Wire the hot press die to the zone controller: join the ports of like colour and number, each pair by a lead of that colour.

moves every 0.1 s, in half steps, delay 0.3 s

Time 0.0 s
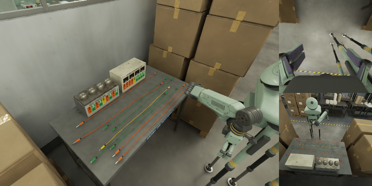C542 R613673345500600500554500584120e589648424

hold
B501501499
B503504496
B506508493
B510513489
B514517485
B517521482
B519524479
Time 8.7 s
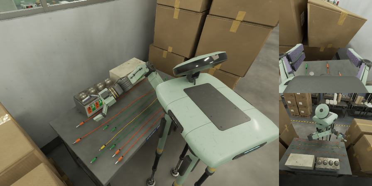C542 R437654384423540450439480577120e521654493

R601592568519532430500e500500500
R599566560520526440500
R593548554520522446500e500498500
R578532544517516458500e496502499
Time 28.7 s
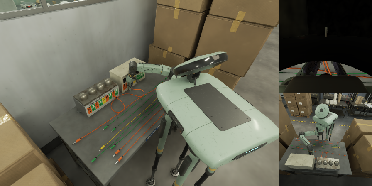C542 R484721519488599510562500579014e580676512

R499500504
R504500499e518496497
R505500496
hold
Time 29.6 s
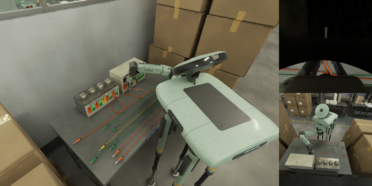C542 R483721520486598511562500578013e581675512

R502500499500500500511
hold
hold
hold
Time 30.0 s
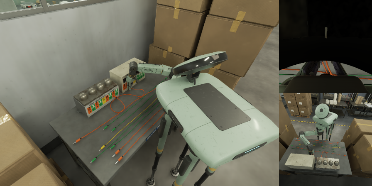C542 R483721520486598511562500579014e581675512

R501492498
R507474494500502500500
R518460491500508500500
R535456490499522498500
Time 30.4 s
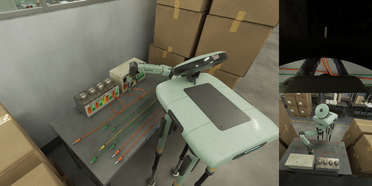C542 R483721519486598511562500579025e581675512

R549464496498534499519e535470485
R559478508498538499500e547480484
R566492520498538499500e553488482
R569500528498538499500e553492480
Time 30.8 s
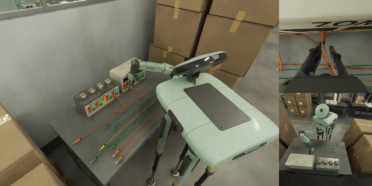C542 R489713518488598513570500571025e584672511

R569500530498538499500
R571500529498538499500
R569500528498536499500
R569502528498536499500
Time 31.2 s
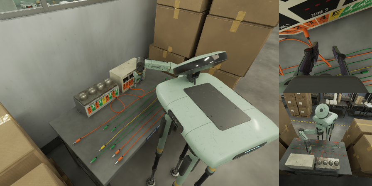C542 R503712522492599514587500549044e595669507

R569502530499538498500e546492474
R569500530499538498500
R571500529498538499500
R569502530498538499500
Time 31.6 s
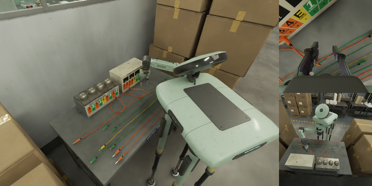C542 R517712528496599514597501523044e606669502

R569502530498538501500e534498475
R571500529498538501500e536496473
R569500528498538501500e532494474
R569500528499538498500
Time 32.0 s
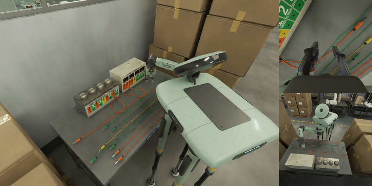C542 R532712535500599513600500495044e614669497

R569502528499536498500
R569502528498536501500
R564508527498538501500e523500479
R555518523498538501500
